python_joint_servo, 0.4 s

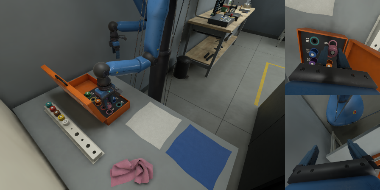R joints -3 -41 137 0 -96 3, 190 -211 132, 0 0 -100, 0 100 0, 94. L joints 17 -2 108 0 -106 -82, 402 316 121, 0 0 -100, 90 43 0, 31. Torso joints 845. Base. Camera 474 871 701, -33 -64 -69, -90 43 4
right.servo_j([-0.047, -0.714, 2.384, -0.001, -1.671, 0.047])
right.gripper.move(0.094)
left.servo_j([0.304, -0.041, 1.882, 0.002, -1.842, -1.432])
left.gripper.move(0.031)
torso.move(0.845)
base.move(0.000, 0.000, 0.000)

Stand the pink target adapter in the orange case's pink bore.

right.servo_j([-0.045, -0.714, 2.384, 0.000, -1.670, 0.045])
left.servo_j([0.303, -0.047, 1.834, 0.003, -1.786, -1.432])
left.gripper.move(0.000)
